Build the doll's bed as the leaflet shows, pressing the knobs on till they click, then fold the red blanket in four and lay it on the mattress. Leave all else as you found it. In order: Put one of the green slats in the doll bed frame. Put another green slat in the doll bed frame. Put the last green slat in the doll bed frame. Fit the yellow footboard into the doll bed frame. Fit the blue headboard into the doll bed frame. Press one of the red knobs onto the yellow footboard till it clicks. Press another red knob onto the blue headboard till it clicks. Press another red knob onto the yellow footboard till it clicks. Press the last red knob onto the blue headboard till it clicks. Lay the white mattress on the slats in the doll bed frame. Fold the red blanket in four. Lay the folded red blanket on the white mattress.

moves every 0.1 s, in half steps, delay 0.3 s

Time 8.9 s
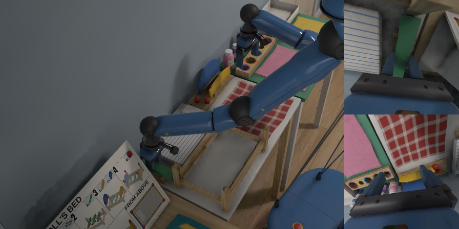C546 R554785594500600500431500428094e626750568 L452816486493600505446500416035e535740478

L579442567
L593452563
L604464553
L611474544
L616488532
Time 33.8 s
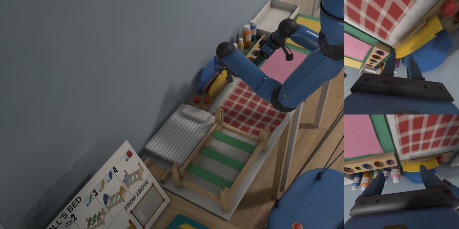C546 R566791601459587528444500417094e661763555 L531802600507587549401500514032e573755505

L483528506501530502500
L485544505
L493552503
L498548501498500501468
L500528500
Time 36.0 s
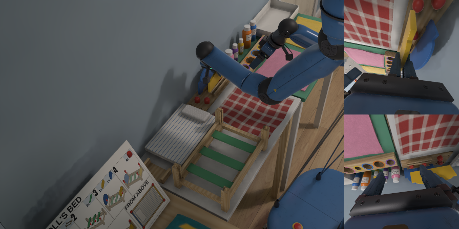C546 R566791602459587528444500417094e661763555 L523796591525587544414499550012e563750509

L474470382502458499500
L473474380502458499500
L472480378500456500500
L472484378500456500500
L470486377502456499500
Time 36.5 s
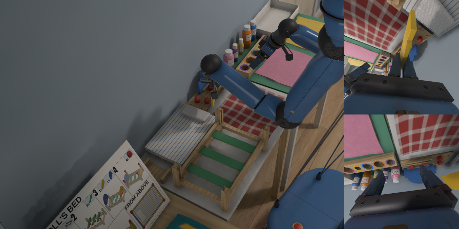C546 R566791602459587528444500417094e661763555 L517785559507586551401499516012e574760489

L472488377502456499500
L473490376500456500500
L471494375500456500500
L471496375500458500500
L472498372500456500500
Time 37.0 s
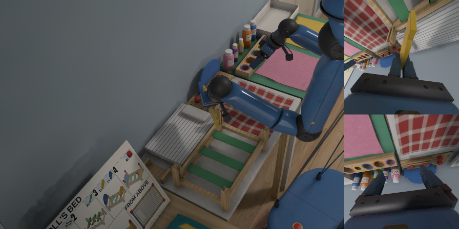C546 R566791602459587528444500417094e661763555 L510780525486585551403499474012e587763477

L472500372500456500500
L472502372500456500500
L472504372500456500500
L473508374498458501500
L474512378498462501500
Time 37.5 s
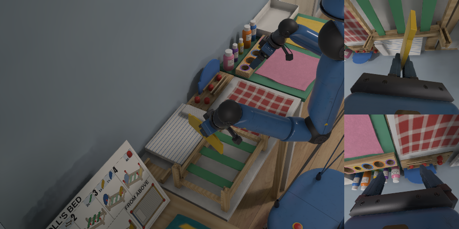C546 R566791602459587528444500417094e661763555 L502779490467584542422500438012e594763474

L481516401500476500500
L488520431500490500500
L491514462
hold
hold
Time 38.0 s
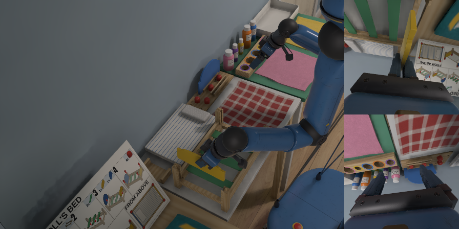C546 R566791601459587528444500417094e661763555 L497782459455584531444501417012e591763472

hold
hold
hold
hold
L500502500
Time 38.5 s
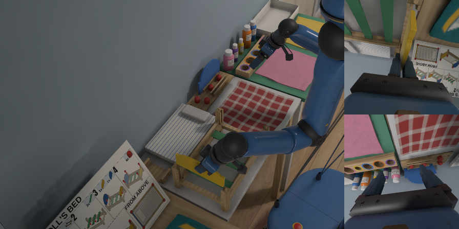C546 R566791602459587528444500417094e661763555 L496783456455584530444500417012e589763471

L500506500
L500508500
L500510500
L500510500
L500510500
L502510499
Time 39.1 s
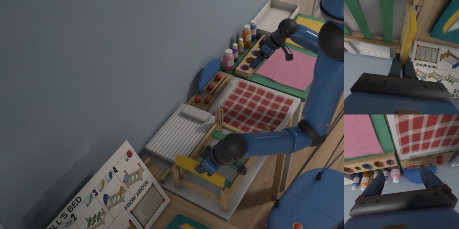C546 R566791602459587528444500417094e661763555 L496785456455584530444500417012e589763471

L504508498
L504506498
L504506498497500499500
L500508500496500495500
L498510501497500493500
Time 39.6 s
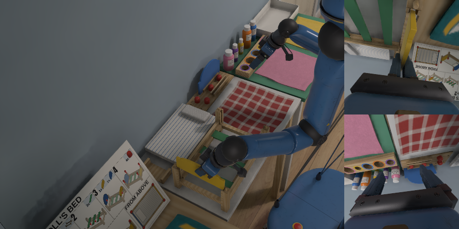C546 R566791602459587528444500417094e661763555 L496788456455584530444500417012e591763472

L498508501497500495500
hold
hold
hold
hold
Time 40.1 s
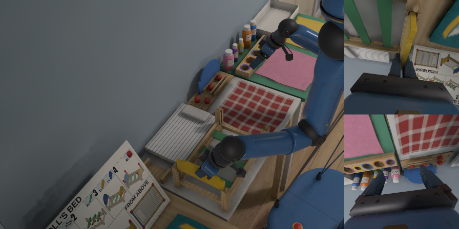C546 R566791602459587528444500417094e661763555 L496790456458587528445500417012e590763472

L500492500
L500484500
L500478500499500498500
L503478501
L503480501499500498500
L500482500
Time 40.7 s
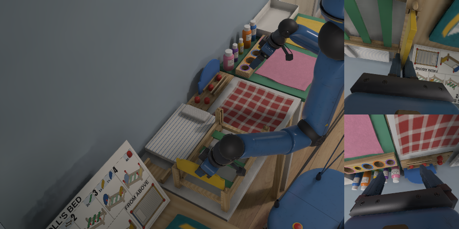C546 R566791602459587528444500417094e661763555 L496788456459587527445500417012e589763471

L500488500
hold
hold
hold
hold
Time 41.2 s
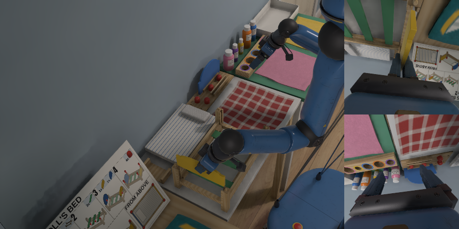C546 R566791602459587528444500417094e661763555 L496784456460587527444500417012e587763471

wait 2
L499502498
L499504498
L499506498
L500510500
L500510500
L500508500
L502508499
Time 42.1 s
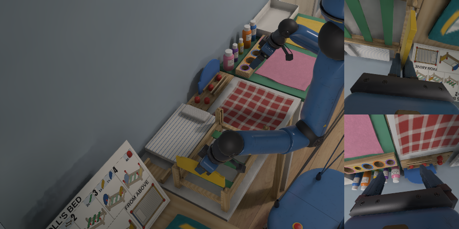C546 R566791602459587528444500417094e661763555 L496785456460587527444500417012e587763471

L502508499
L504506498
L505504496
L505504496497500499500
L504508498496500495500
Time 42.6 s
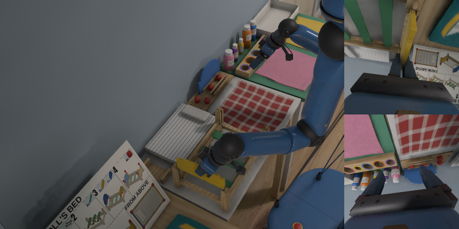C546 R566791602459587528444500417094e661763555 L496788456460587527444500417012e588763471

L502512499497500493500
L500512500497500495500
L502510499498500496500
hold
L504506498
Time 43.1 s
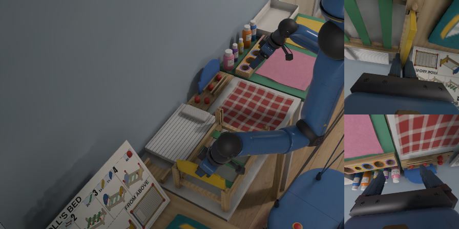C546 R566791602459587528444500417094e661763555 L496789456463589525445500417012e588763471

hold
hold
L504524498
L504542498
L504550498
L505558497
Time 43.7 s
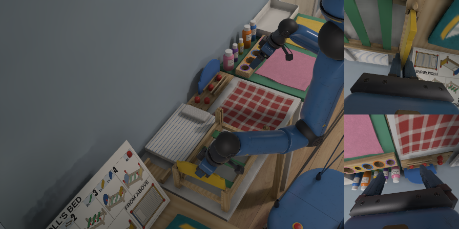C546 R566791602459587528444500417094e661763555 L496790456463590524445500417012e587763471

L504556498
L502554499
R495500498500500500500 L500548500
L499548503
L499548503
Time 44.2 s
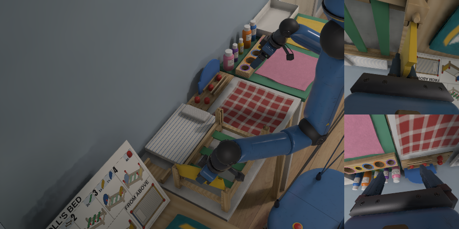C546 R567791602458587528444500417094e661763555 L496800456463590524445499417012e590763472

L497548503
hold
hold
L495534504
L497522503
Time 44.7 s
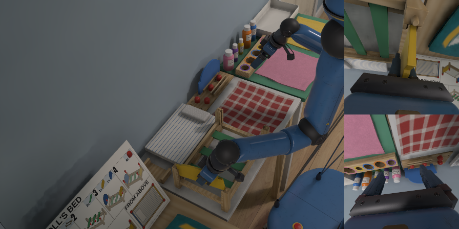C546 R568791602458586528444499417094e662763555 L497801455465591522444498417012e589763472

L497510503
R495498498 L497500503506500504514
L497498503504500505512
L496496502
hold
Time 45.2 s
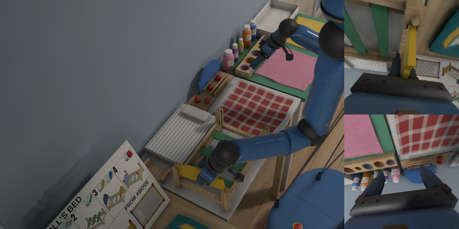C546 R566791602458587528444500417094e661763555 L497801456466591523444500417012e589763472

hold
hold
hold
hold
L501496502498498496500
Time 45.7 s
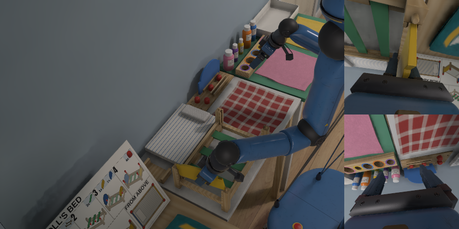C546 R566791602458587528444500417094e661763555 L496800456464590524444500417024e589763472

L501488502494498492500
L498480501492500488500
L499478503491500486500
L498478501492500488500
L499482503493500490500
hold
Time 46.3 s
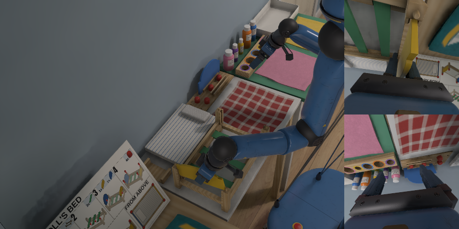C546 R566791602458587528444500417094e661763555 L496797456469593520445500417024e587763471

L500498500499500498500
hold
hold
hold
hold
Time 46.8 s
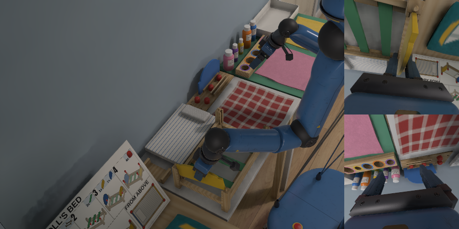C546 R566791602458587528444500417094e661763555 L496794456476596516445500417024e583762470

hold
L500500500500500500476
L499502498499500498500
hold
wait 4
L500496500502500504500
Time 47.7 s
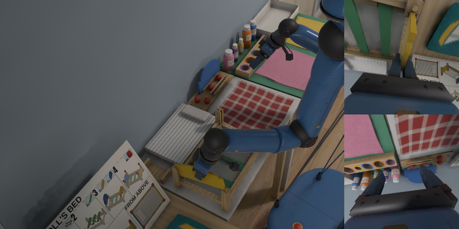C546 R566791602458587528444500417094e661763555 L496794456477596515445500417012e582762470

L502494499503500507500
L502490499506500508500
L502488499506500508500
L502488499506500508500
L502490499507500510500
L502490499506500508500
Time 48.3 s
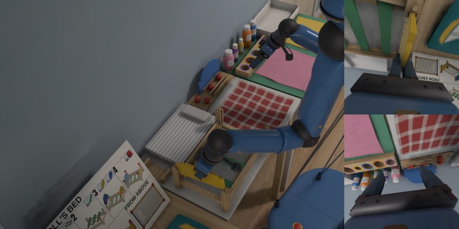C546 R566791602458587528444500417094e661763555 L496792456472594519445500417012e584763470

L502492499505500506500
hold
L500498500
hold
hold
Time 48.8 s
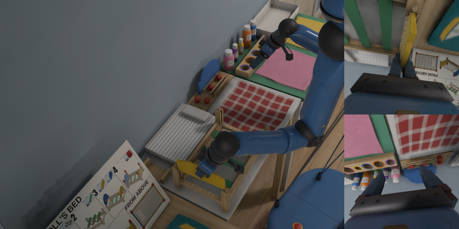C546 R566791602458587528444500417094e661763555 L496790456465591523445500417012e587763471

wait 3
L498498501501500502500
L496494502503500505500
L496494502503502507500
L498500501503502505500
L500504500504500505500
L500506500
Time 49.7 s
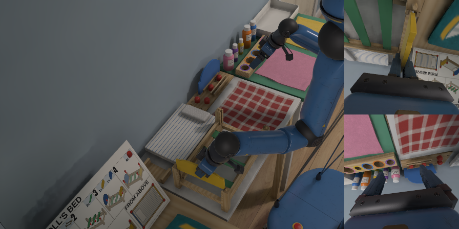C546 R566791602458587528444500417094e661763555 L496789456463590524445500417012e587763471

L500506500502500504500
L502508499503500505500
hold
hold
L500500500
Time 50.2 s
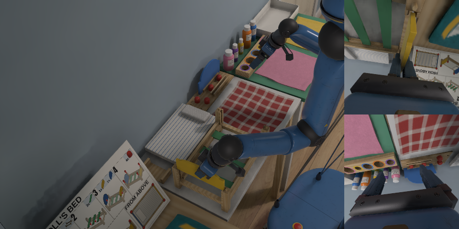C546 R566791601458587528444500417094e661763555 L496790456460588527444500417012e589763471

hold
hold
L501518502
L501536502
L500544500
L502544499
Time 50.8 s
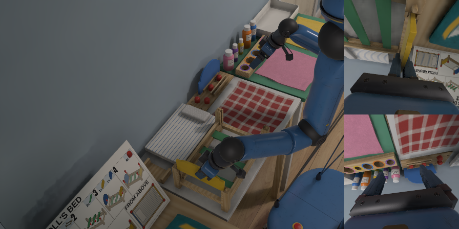C546 R566791602458587528444500417094e661763555 L496792456458587527444500417012e590763472

L502538499
L500530500
L500526500
L502522499
L502512499
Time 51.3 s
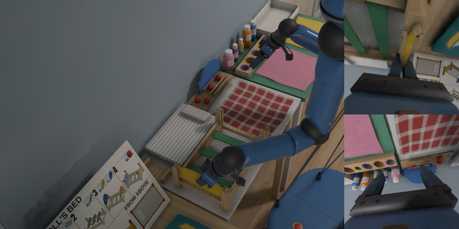C546 R566791602459587528444500417094e661763555 L496803456459587528444500417012e592763473

hold
hold
L500498500500500500518
hold
hold
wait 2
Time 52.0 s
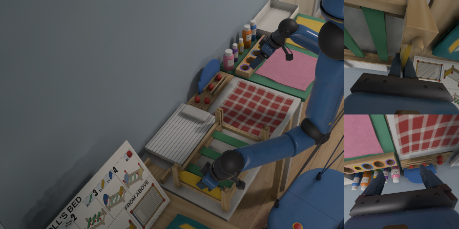C546 R566791602458587528444500417094e661763555 L496807456459587527444500417012e593763473

hold
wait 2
L500476500
L501450502500500500505
L501442506
L504444518500504500500
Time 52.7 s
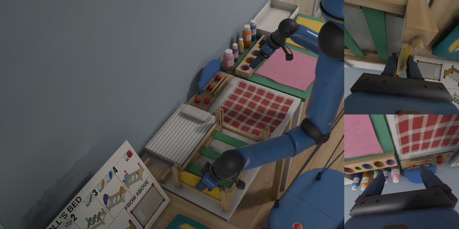C546 R566791602458587528444500417094e661763555 L496807456459587528444500417030e593763473

L510454555499510498500
L517466594499516498505
L521476616497518497497
L523484626497520497500
L522488629497520499500
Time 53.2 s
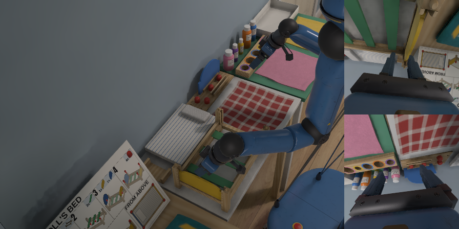C546 R566791601459587528444500417094e661763555 L498792465460587529440499420035e593763473

L522492629499520498507
L524494628498522496500
L524494628498522496500
L522496629499520498500
L522496629499520498500
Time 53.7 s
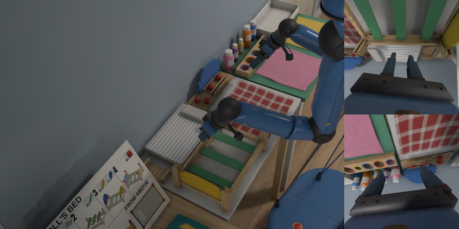C546 R566791602459587528444500417094e661763555 L504788500468589532427498432032e597763474

L522496629498520496500
L523498630497522497500
L523498630497522499500
L522498629499520498500
L522500629498520496500
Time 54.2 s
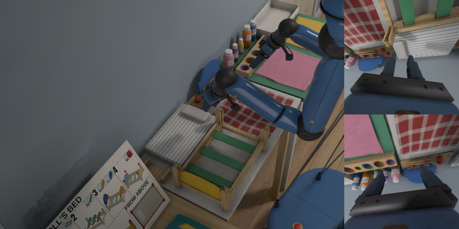C546 R566791602459587528444500417094e661763555 L510787535477591534415498448032e589763477

L522500629498520496500
L522498629498520496500
L524500628497520497500
L524500628497520497500
L521500622499520498500
